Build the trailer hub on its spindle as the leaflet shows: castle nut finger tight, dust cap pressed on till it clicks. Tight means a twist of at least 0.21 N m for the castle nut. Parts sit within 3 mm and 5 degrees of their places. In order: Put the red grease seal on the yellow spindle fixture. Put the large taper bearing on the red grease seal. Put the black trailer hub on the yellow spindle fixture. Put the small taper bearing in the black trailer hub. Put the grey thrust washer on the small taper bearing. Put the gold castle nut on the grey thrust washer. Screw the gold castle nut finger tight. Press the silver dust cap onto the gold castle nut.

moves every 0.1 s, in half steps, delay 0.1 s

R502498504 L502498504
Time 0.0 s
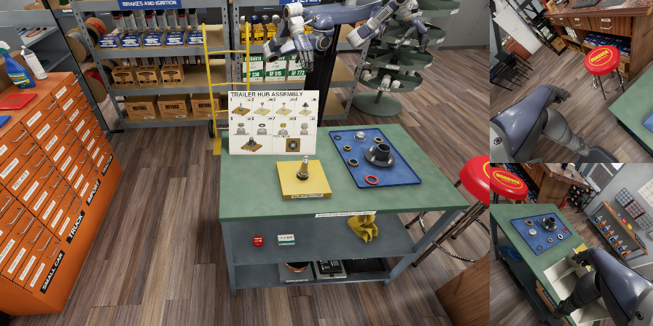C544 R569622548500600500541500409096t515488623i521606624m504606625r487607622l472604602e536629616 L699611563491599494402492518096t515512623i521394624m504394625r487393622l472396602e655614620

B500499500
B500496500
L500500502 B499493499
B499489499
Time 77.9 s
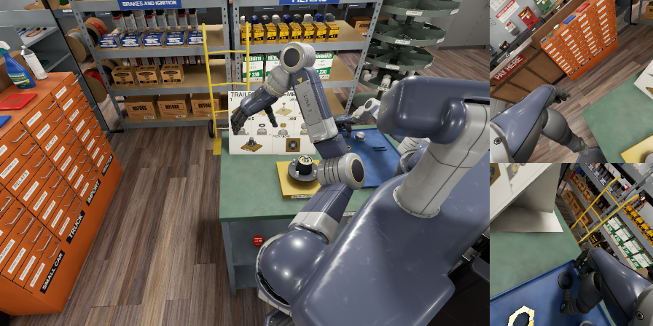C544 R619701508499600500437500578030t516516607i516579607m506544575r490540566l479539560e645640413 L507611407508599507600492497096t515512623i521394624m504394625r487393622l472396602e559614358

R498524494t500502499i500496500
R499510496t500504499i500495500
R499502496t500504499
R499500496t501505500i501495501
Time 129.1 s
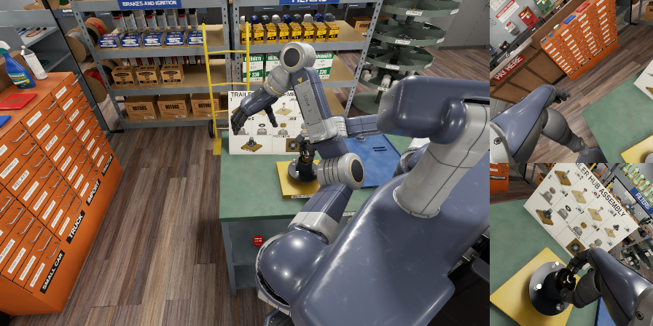C544 R559669434501600499461501592039t515520624i524574625m506574626r490540565l478539559e651612412 L507611407508599507600492497096t515512623i521394624m504394625r487393622l472396602e559614358

R499500498501418502500e554516457
R500498500501422502500
R500498500501424502500
R498498499498424501500
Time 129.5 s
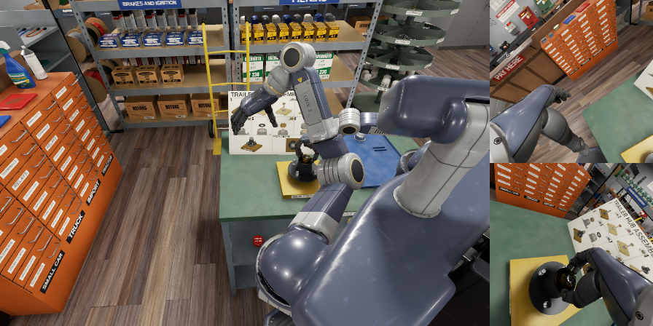C544 R560669434501600501414500552039t515520624i524574625m506574626r490540566l479539559e659617406 L507611407508599507600492497096t515512623i521394624m504394625r487393622l472396602e559614358

R499498498498424501500e492538509
R499500498500416500500
R499500498502408499500e459538533
R499500496500402500500
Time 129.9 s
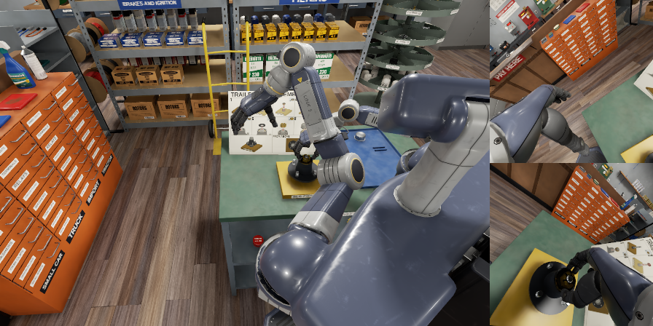C544 R560669434500600500400500501039t515520624i524574625m506574626r490540566l479539559e657623408 L507611407508599507600493497096t515512623i521394624m504394625r487393622l472396602e559614358

R499498496500398500500e427514550
R498500499500396500500
R498498499502396499500i500499500m501499500e409492547
R499498496502410499500t500505500i500495500m501495500
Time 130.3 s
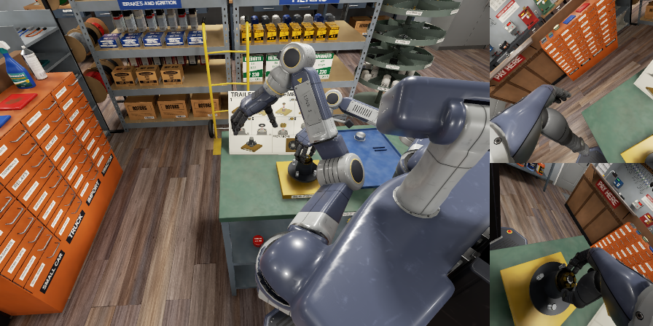C544 R559669434499600499435499424039t515520624i524574625m506574626r490540566l479539559e637627420 L507611407508599507600493497096t515512623i521394624m504394625r487393622l472396602e559614358

R501498496501430498500e434484525
R501498498501456498500i500495500m500494500
R501498498501482498500t500504500i500495500m500494500
Rt500499500i500495500m500494500
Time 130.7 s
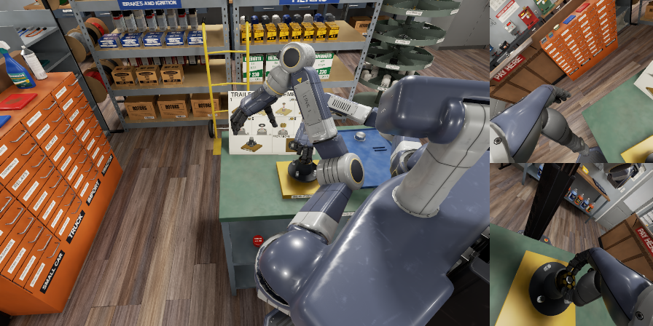C544 R559668434499600500473499404030t515524624i524569625m507569626r490540566l479539559e628625423 L507611407508599507600492497096t515512623i521394624m504394625r487393622l472396602e559614358

Rt500498500i500497500m500497500
Rt501508498i499497499m499496498r500500499l500500499
Rt501516497i498493498m499493497r500500497l500500497
Rt502521495i498491497m499491496
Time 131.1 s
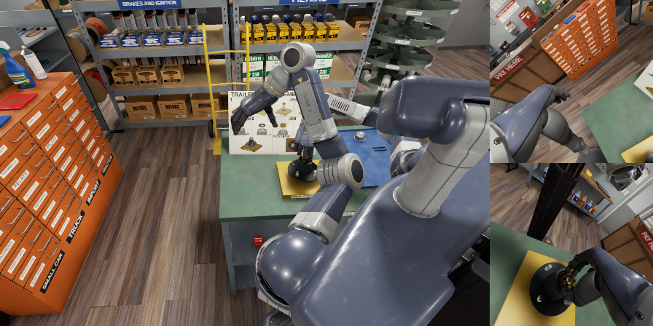C544 R559668434500600500475500403026t515525624i524566625m506565626r490540565l479539559e627625424 L507611407508599507600492497096t515512623i521394624m504394625r487393622l472396602e559614358

R498500499500508500500t501519495r500500497l501500497
R498500499500520500500t501519495i499489497m500489496r500500497
R499500498501540502500l500500498
R499500498501564502500r500500497l500500498e557506480
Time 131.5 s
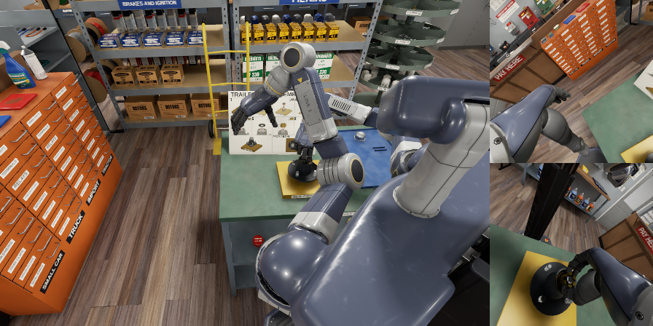C544 R560669434500600500468500405024t515526624i524565625m506565625r490540562l479539556e629625423 L507611407508599507600493497096t515512623i521394624m504394625r487393622l472396602e559614358

R499500498500582500500
R499500498500594500500r500501497l500501498e578504461
R499500498500602500500
R499500498500602500500
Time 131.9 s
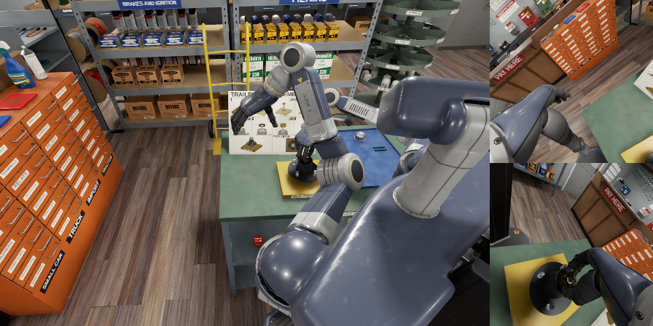C544 R559669434500600500415500447023t515526624i525565625m506565625r490541558l479540553e649626414 L507611407508599507600492497096t515512623i521394624m504394625r487393622l472396602e559614358

R499500498500596500500i498491497r500501498l500501499e562474455
R499500498500590500500e548438463
R499500498501584502500
R501498498502576499500r499501499l500501499e510428485
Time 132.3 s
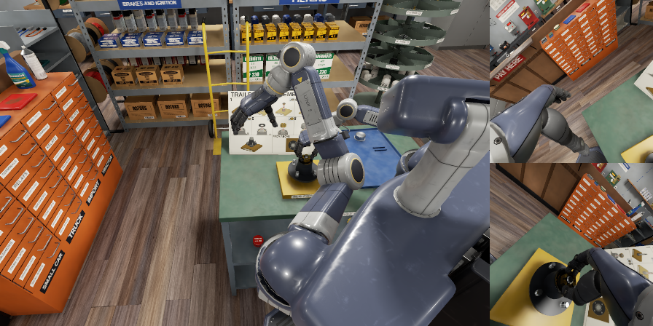C544 R559669434500600500401500517023t515526624i524564625m506565625r490542556l478541552e659616406 L507611407508599507600492497096t515512623i521394624m504394625r487393622l472396602e559614358

R501498498500570500500
R501500498500570500500e488484508
R501500496500576500500e478528525
R501500498500584500500
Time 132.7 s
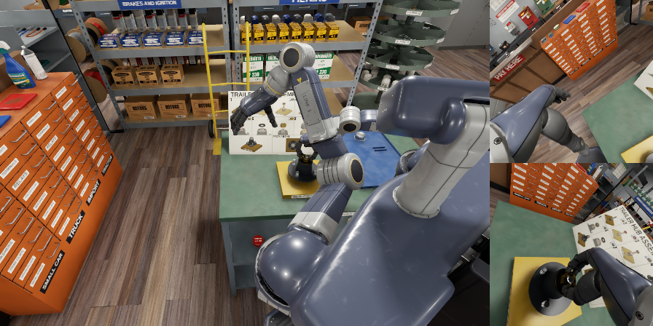C544 R559669434500600500425500566023t515527624i524565625m506565626r490542556l478542551e656611408 L507611407508599507600492497096t515512623i521394624m504394625r487393622l472396602e559614358

R501500498500592500500
R501500498499600498500e409484560
R499500498499604498500
R499500498500604500500e385498550
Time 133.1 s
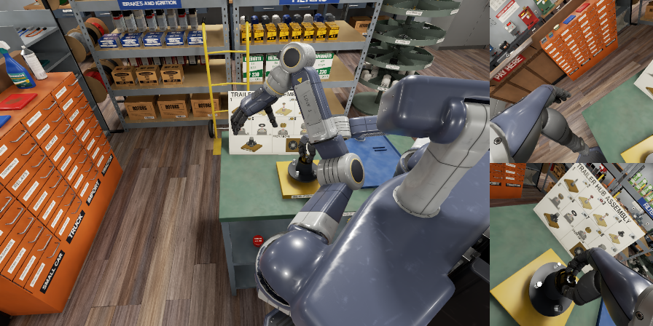C544 R559669434500600500477500597023t515527624i525565625m506565626r490542556l478542551e644609416 L507611407508599507600493497096t515512623i521394624m504394625r487393622l472396602e559614358

R501500496500604500500e387470533
R501500496499602498500e392434515
R501500496498602499500e402434501
R501498496500604500500t500517495i498492498m500490496r500501500e418458497
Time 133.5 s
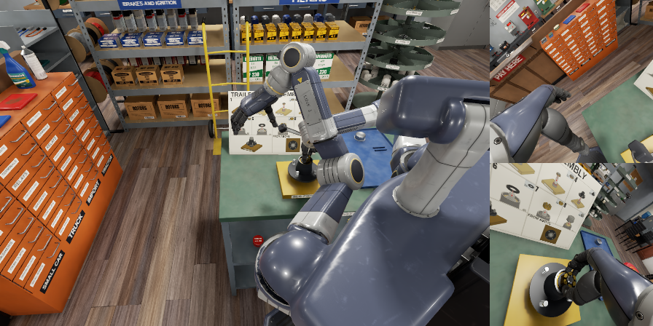C544 R559669435500600500553500585023t515527624i524565625m506565626r490542556l478542551e620602423 L507611407508599507600493497096t515512623i521394624m504394625r487393622l472396602e559614358

R501498496500590500500t500508498i499496499m500495498e441478496
R501498496500568500500t500499500i500501500m499500500r500499500e459486495
Rt500498500i500502500m500502500r500499500
R498500494500492500500t500498500i500503500m500503500
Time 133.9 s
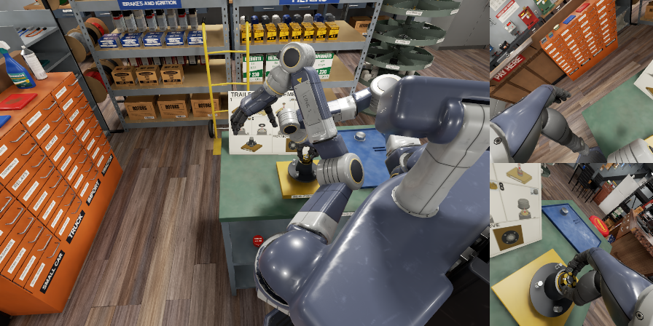C544 R559669435500600500595500532025t515525624i525565625m506566626r490543556l478542551e606595422 L507611407508599507600492497096t515512623i521394624m504394625r487393622l472396602e559614358

R499500496500458500500t500497500i500503500m500504500e520510505
R499498496500434500500t500494500i500506500m500507500r500499502l500499501e535520507
R499500496500418500500t500496500i499505500m500505500r500499506l501497503e556530507
R499500498500406500500t500498500r500499505l501498506e576536503
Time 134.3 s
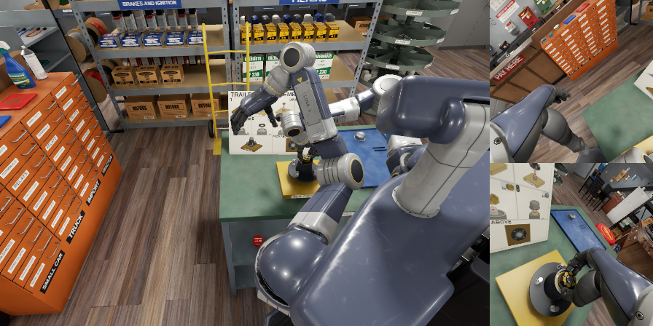C544 R559669434500600500578500562037t515520624i525572625m506573626r490541557l478541551e613598423 L507611407508599507600492497096t515512623i521394624m504394625r487393622l472396602e559614358

R499498498500400500500l501499504e591544497
R499498496500398500500r500500502e602540485
R499498496501398502500r500500502l500500502
R499498496501398502500r500500502
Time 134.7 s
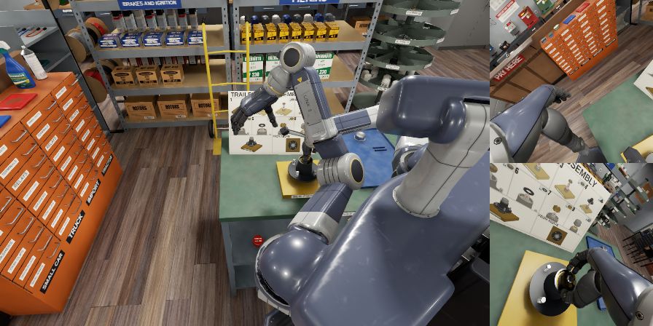C544 R559669434500600499512501599039t515519624i524573625m506574626r490541562l479540556e635606420 L507611407508599507600492497096t515512623i521394624m504394625r487393622l472396602e559614358

R501498496500402500500r500500502l500500502
R501498498501410502500r500500502l500500502e588518445
R499500498501416502500r500500502
R499500498500420500500
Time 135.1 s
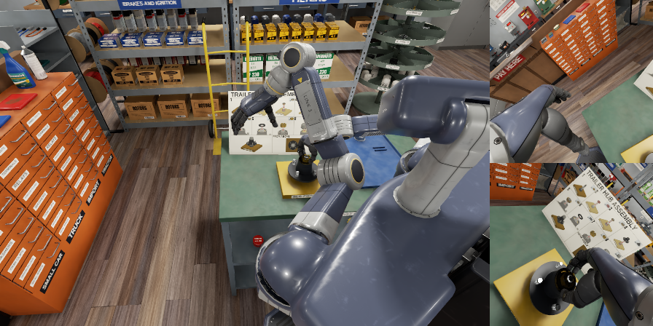C544 R559669434501600500450501587039t515519624i524573625m506574626r490541564l478540559e651609411 L507611407508599507600492497096t515512623i521394624m504394625r487393622l472396602e559614358

R499500498501426502500
R498498501499428502500
R500498500498426501500e506536498 Le500500500
R499498498500426500500e495538510
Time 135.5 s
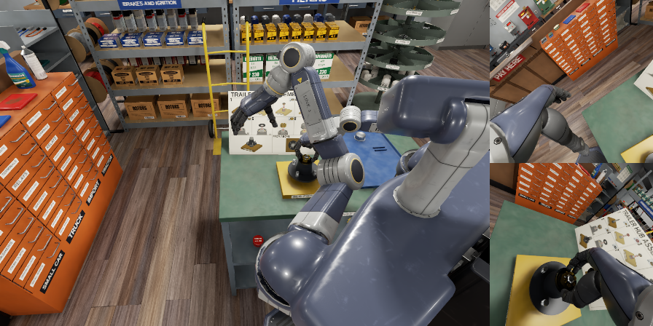C544 R559669434500600500410500544039t515519624i524573625m506574626r490541566l478540559e659614406 L507611407508599507600492497096t515512623i521394624m504394625r487393622l472396602e559614358

R499498498501420502500
R499500496500408500500e458544535
R499500496502402499500
R498498499502398499500e425518551
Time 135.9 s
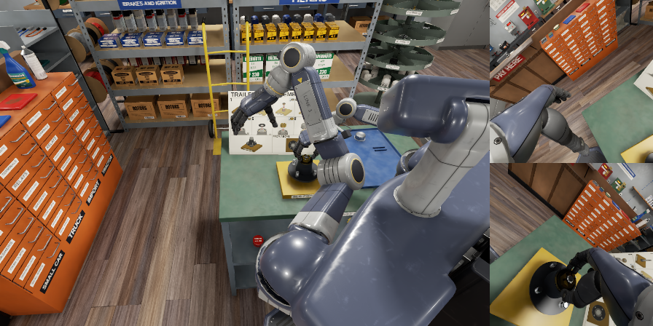C544 R560669434500600500404500474039t515519624i524573625m506574626r490541566l478540559e651625412 L507611407508599507600493497096t515512623i521394624m504394625r487393622l472396602e559614358

R499498498500396500500
R499500496500396500500t500501500m500498499e409492547
R499500496501410498500t500505500i500495500m500494499
R499498498503428497500m500495500
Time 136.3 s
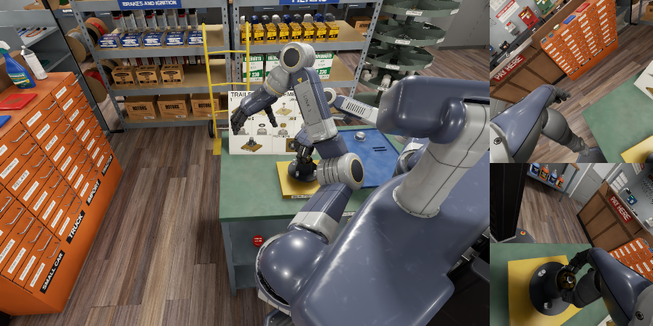C544 R559669434499600499443499418039t515520624i524573625m506573625r490541566l478540559e637626420 L507611407508599507600492497096t515512623i521394624m504394625r487393622l472396602e559614358

R501498498501454498500t500505500i500495500m500496500
Rt500504500i500495500m500496500
Rt500504500i500499500m500495500
Rt500499500i500501500m500495500
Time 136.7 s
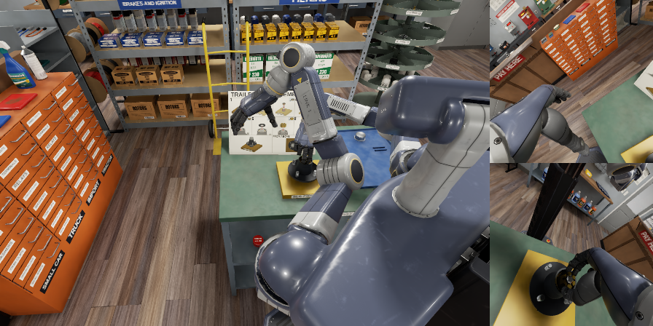C544 R559669434500600500475499403028t515525624i524568626m506567625r490541566l478540559e627624424 L507611407508599507600492497096t515512623i521394624m504394625r487393622l472396602e559614358

Rt501505499i499497499m500498499
R499500498500500500500t502513496i499492498m500495497r500500498l501500498
Rt502516496m500495497r500500497
Rt501514497m500494498l501500497
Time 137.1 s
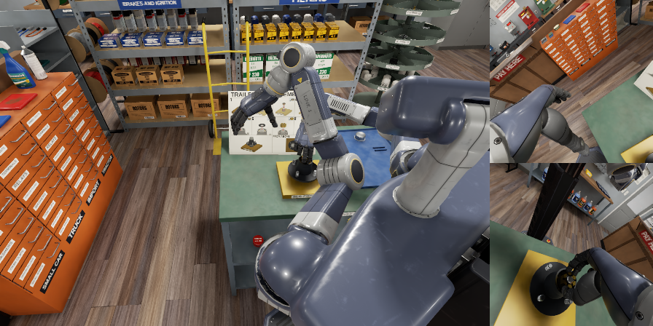C544 R559669434500600500475499403025t515526624i524567625m506566625r490541564l479540558e627624424 L507611407508599507600492497096t515512623i521394624m504394625r487393622l472396602e559614358

R499498496502508499500t502521494i498489497m500490496r500500497
R499498496502520499500t503528490i498485495m499486494r500500497l500500498e515500496
R499500496500538500500t503529489i498484495l500500498
R499498496500560500500t503530488i498484495m499485494r500500497l500501498e551506481
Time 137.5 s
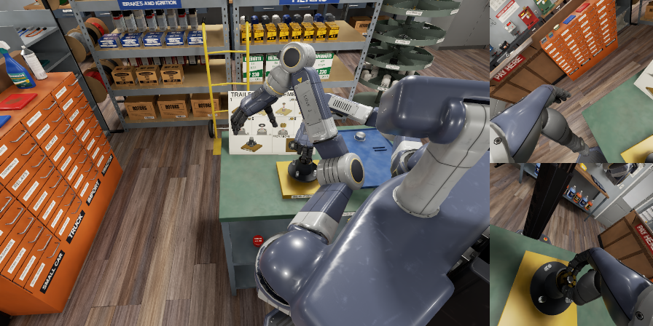C544 R560669434500600500465500406023t515527624i524566625m506566625r490541561l479540555e629624423 L507611407508599507600492497096t515512623i521394624m504394625r487393622l472396602e559614358

R497498497501578502500t503531488l501501498
R497498497501590502500t503533487i497484495m500483493r500501497l500501498e580502460
R498498499500596500500t503533486l500501498
R498498499500598500500t503535484i497483494m500482492e570486455
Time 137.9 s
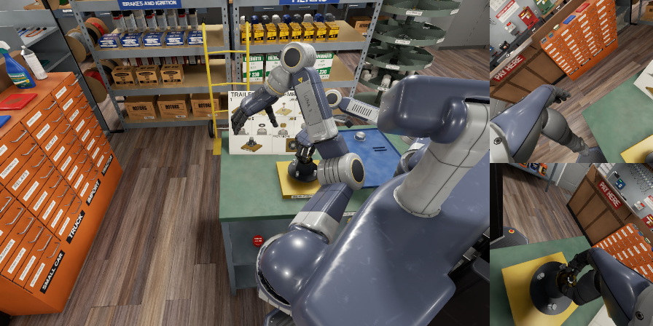C544 R560669434500600500417500445022t516528624i524565625m505566625r490541558l479541553e644626417 L507611407508599507600493497096t515512623i521394624m504394625r487393622l472396602e559614358

R498498499501596502500t503536484r500501499l500501498
R498498499501594502500i497482494e549452461
R498498499501588502500t503537483m500481491r499501499e529420471
R498498499501578502500r499501499
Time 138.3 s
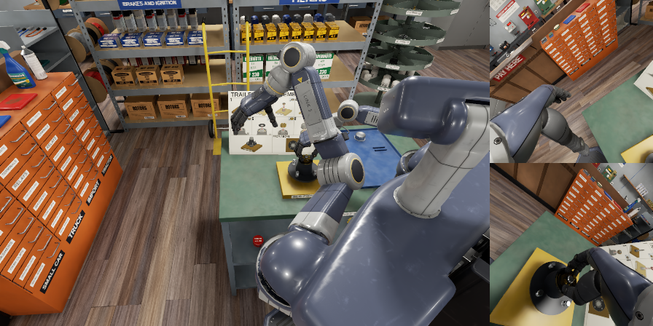C544 R560669434500600500401500514022t516528624i525564625m505566625r490542556l478542551e657619407 L507610407508599507600493498096t515512623i521394624m504394625r487393622l472396602e559614358

R498498499500570500500
R499498498498570501500e487478506
R499498498500572500500e485536521
R500498500500572500500t503530488i497486495m501484493e475568534
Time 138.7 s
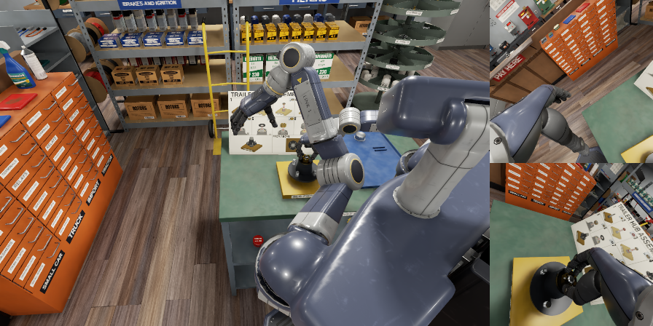C544 R559669434500600500427500569021t515529624i525564625m504566625r490543556l478542550e657609407 L507611407508599507600492497096t515512623i521394624m504394625r487393622l472396602e559614358

R500498500500568500500t501512497i499495499m501494498
R500498500502556499500t500499500i500501500m500501500
R500498500502524499500t500498500i500502500m499502500
R500498500500488500500t500498500i500503500m499503500
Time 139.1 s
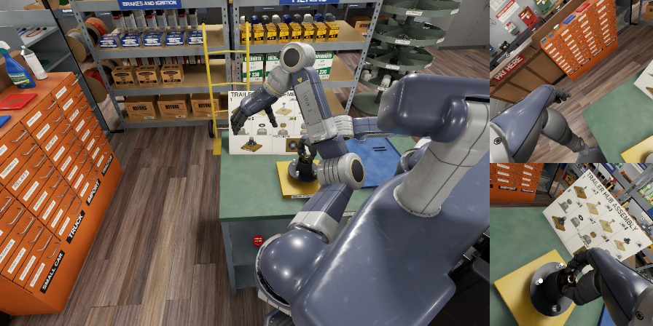C544 R559669434500600500457499590026t515525624i526565625m504567625r490543556l478542550e650614413 L507611407508599507600492497096t515512623i521394624m504394625r487393622l472396602e559614358

R501498498499458498500t500498500i500504500m500504500
R501498496499438498500t500494500i499507500m501506500r500499502l500499501
R499498496500428500500t500493500m502504500r500498506l501498505e539500468
R498498499501426502500t500496500i499504500r500499505l501497505
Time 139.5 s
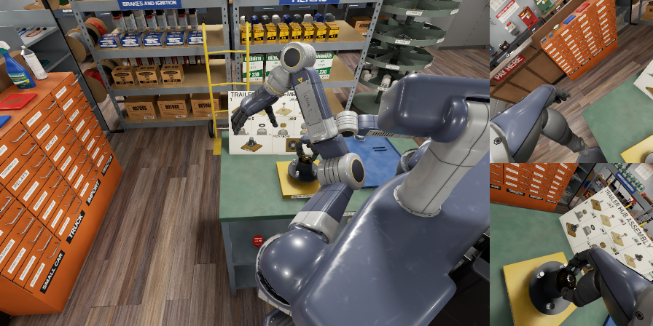C544 R560669434501600500424501565038t515520624i525572625m505573625r490541558l478541552e657615407 L507611407508599507600493497096t515512623i521394624m504394625r487393622l472396602e559614358

R498498499501426502500t500499500l501499505
R497498497501424502500t500501500i499501500m501500500r500500502l500500503
R499498498500424500500r500500502l500500503e485558513
R501498498500416500500r500500502
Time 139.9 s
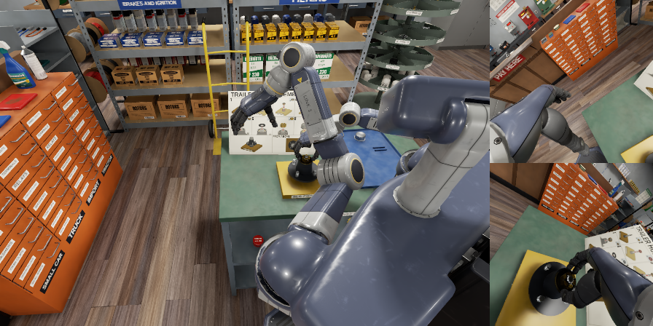C544 R559669434500600500402500521039t515519624i524574625m506574625r490541562l478540557e659620406 L507611407508599507600492497096t515512623i521394624m504394625r487393622l472396602e559614358

R499498496500408500500r500500502
R499498496500404500500r500500502l501500501e441518542
R499500496500404500500t500502500i500498500m500498500r500499502
R497500497502420499500t500505500i500496500m500496500
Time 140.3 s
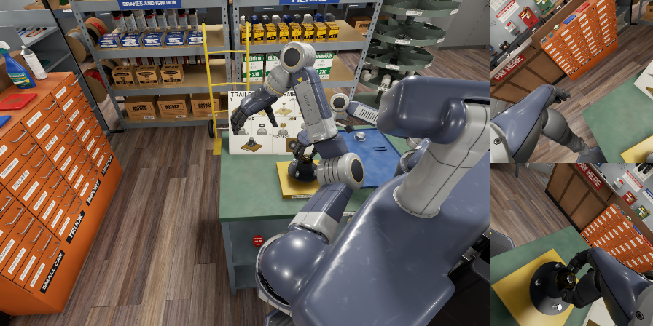C544 R560669434500600500412500452039t515520624i524574625m506573625r490541565l479539559e649629413 L507610407508599507600493498096t515512623i521394624m504394625r487393622l472396602e559614358

R499498496502438499500i500496500m500496500e446492530
R501498498500464500500t500504500i500496500m500496500
R499498498500488500500t500504500i500496500m500496500
Rt500504500i500496500m500496500
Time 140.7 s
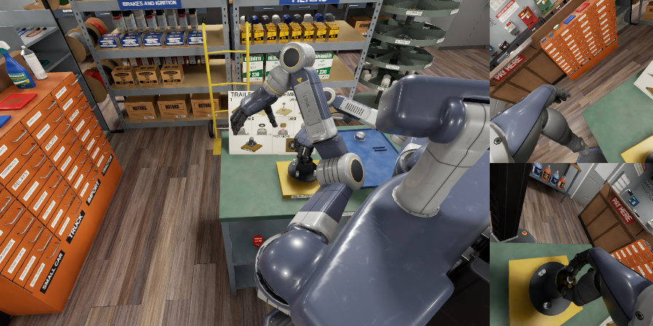C544 R559669434499600499437499423029t515524624i524569625m506568625r490540566l479539559e638629419 L507611407508599507600492497096t515512623i521394624m504394625r487393622l472396602e559614358

Rt500499500i500501500m500496500
Rt500504499i500498500m500499500
R499500498t501520494i499490497m500492496r500500498l500500498
Rt503535487i498483495m499485493r500500497
R501500498500510500500t504539483i497481494m499482492l501500497
